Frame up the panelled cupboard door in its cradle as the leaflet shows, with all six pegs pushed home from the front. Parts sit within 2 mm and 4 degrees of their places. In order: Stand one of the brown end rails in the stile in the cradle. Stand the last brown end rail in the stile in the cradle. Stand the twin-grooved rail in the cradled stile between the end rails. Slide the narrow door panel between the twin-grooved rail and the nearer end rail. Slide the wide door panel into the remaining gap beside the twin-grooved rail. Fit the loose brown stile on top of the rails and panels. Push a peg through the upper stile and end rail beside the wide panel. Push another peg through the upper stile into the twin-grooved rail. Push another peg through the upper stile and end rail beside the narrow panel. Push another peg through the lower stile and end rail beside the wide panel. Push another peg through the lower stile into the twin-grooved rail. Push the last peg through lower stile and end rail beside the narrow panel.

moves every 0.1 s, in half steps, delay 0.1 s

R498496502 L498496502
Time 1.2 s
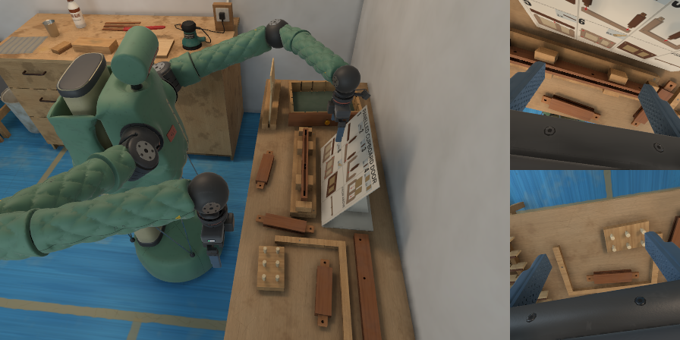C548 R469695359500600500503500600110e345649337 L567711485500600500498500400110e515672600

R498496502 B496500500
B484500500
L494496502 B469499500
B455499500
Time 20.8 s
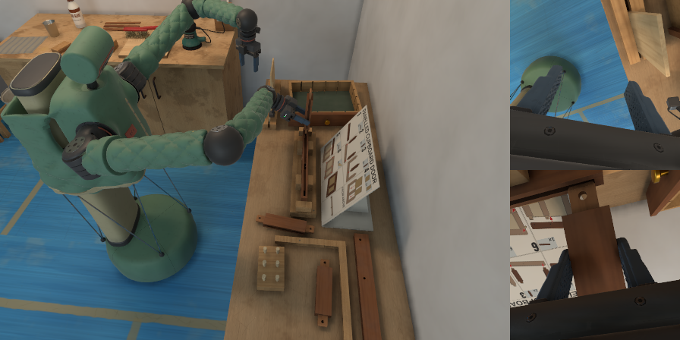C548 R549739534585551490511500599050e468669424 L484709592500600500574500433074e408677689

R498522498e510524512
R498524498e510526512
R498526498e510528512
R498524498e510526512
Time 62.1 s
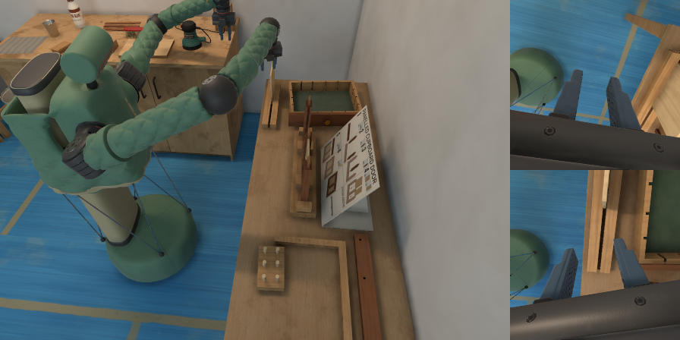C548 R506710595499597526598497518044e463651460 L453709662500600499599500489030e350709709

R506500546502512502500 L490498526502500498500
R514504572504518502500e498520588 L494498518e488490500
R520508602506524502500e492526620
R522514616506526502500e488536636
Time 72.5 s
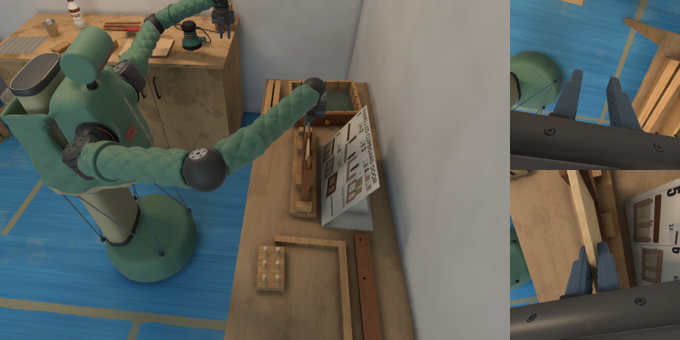C548 R545723509503595532599500490008e457666397 L452709665500600500599500489030e347709710

hold
R498502498500500500522
hold
R498500498
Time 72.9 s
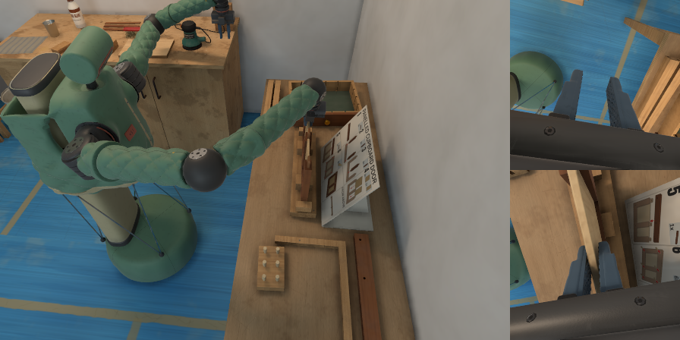C548 R545724509504595531599500490030e457667397 L452709665500600500599500489030e347709710

hold
hold
hold
hold
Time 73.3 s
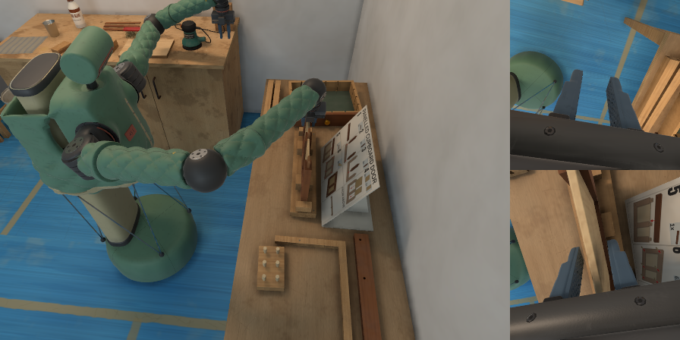C548 R545724509503595531599500490030e457666397 L452709665500600500599500489030e347709709

hold
R498468498 L506492468498502496500
R498438494e500480516 L516486434494506490500
R496418480e494470510 L526478402490512484500
R494426456498500500500e488474496 L530474386486514478500
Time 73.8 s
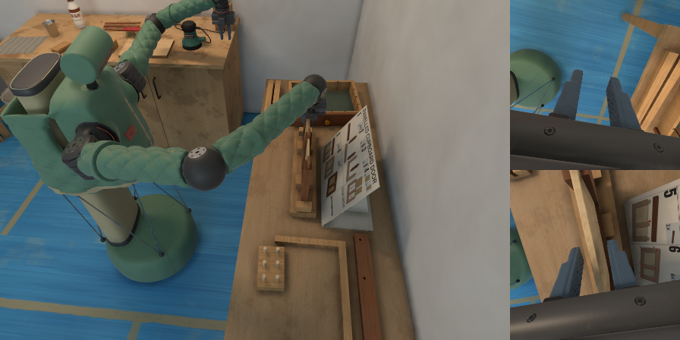C548 R545716509503595531599500490030e456662397 L454708657504600497599495486030e351707709

R490454416494500502500e480488470 L536472370482518474500
R486488382490500502500e472500448 L539472362478520470500
R485510364488500502500e466508436 L539470358476522468500
R484516362486500502500e466510438 L539468358476524464500
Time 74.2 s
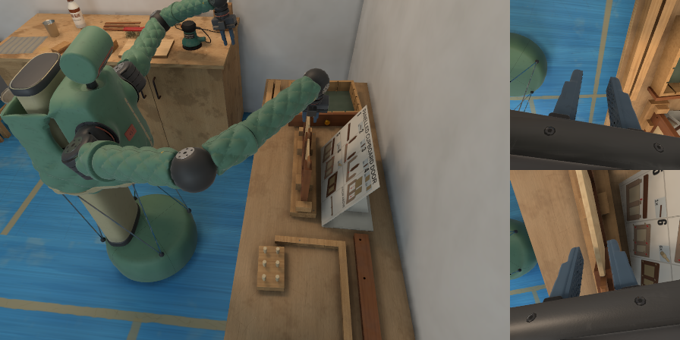C548 R543709491503596527599500490030e448660386 L462703631521596483594475476030e360702708

R482518364486500502500e466510442 L540466358474524462500
R482518368486500502500e466512446 L538466360474524462500
R484518366484500502500e466512448 L538466360474526462500
R484520362482500502500e466514450 L538464356474526462530
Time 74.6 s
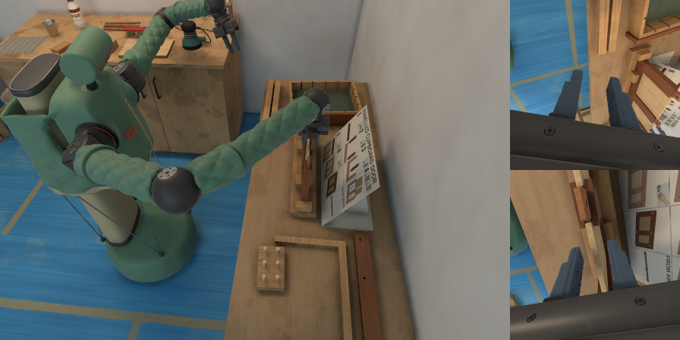C548 R540713464501598518599500490030e439661372 L470697603540584463579448468030e369698707

R484522362482500502500e466512454 L538466356474524464500
R484522364482500502540e466512458 L536466358476524466500
R484518364482500502540e464512458 L536464358478522466500
R484518366482500502540e468514462 L534464360478520470500
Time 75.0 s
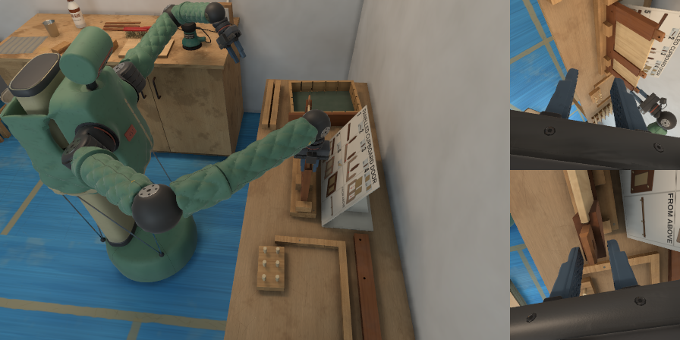C548 R537718436500600505599500490040e430663361 L478691574549565443558426466059e384693703

R488522364482500502524e472516466 L534466360482518474500
R496528364482500502500e478514474 L534468362486514478500
R510532368482500502500 L534470362490508486500
R526538376482500502500 L532472366e628452420
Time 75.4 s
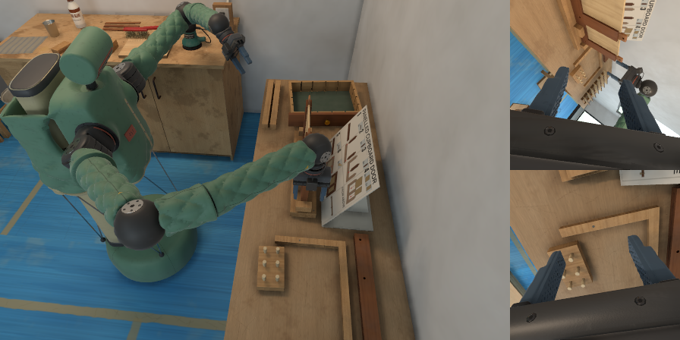C548 R535723412499600495599501490074e423665355 L484685549552551431543415469060e400688696

R544548388482500500500 L532472368e624442410
R562554398482500500500 L532472368
R578560422484500500500 L528474380
R594562440484500500500e588534572 L526476390e596464404
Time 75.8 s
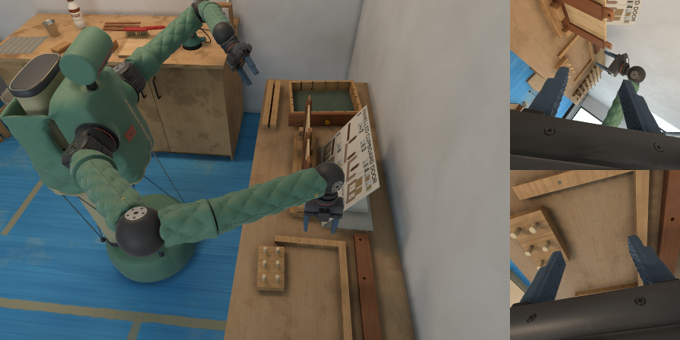C548 R544733388498598483599501489074e425669354 L491680522552548430541414470060e424677679

R602562462484500500500e602538590 L522480410e574470418
R608558474484500500500e610550606 L516482426e560476428
R602554486486500500500e606562610 L508488460
R594550492488500498500e600566614
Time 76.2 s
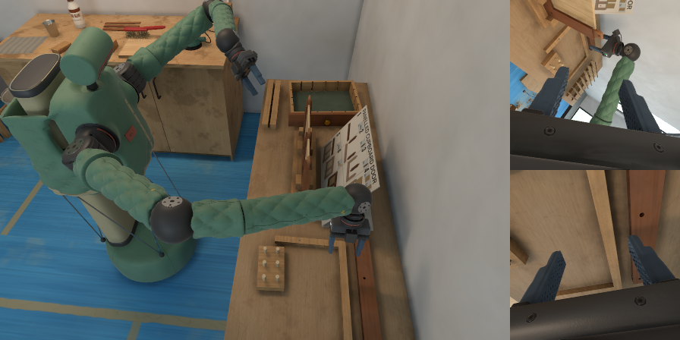C548 R564746377496596473599501489074e442676368 L497677502552549430541414470060e440670662

R580544496490500498500 L496494502
R564532498
R536518502496498498500
R514506504
